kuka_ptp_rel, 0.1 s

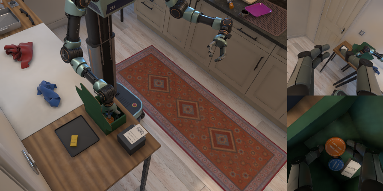R joints -3 21 88 18 -80 125, 420 -383 22, 8 -6 -99, -58 -82 0, 60, tips 0 -39 146, 12 37 147, -12 37 147. L joints 39 18 56 91 -82 34, 675 188 344, 33 -92 -22, -82 -39 42, 28, tips 0 23 145, 12 -22 147, -12 -22 147. Torso joints 921. Base. Camera 1044 -842 1281, -39 47 -80, 72 69 5

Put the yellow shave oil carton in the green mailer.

R: PTP_REL {A1 -0.31, A2 0.54, A3 1.67, A4 0.47, A5 -1.28, A6 0.52}
R: GRIP(60.2)
L: PTP_REL {A1 -0.04, A2 0.01, A3 0.06, A4 0.01, A5 0.01, A6 0.01}
L: GRIP(27.7)
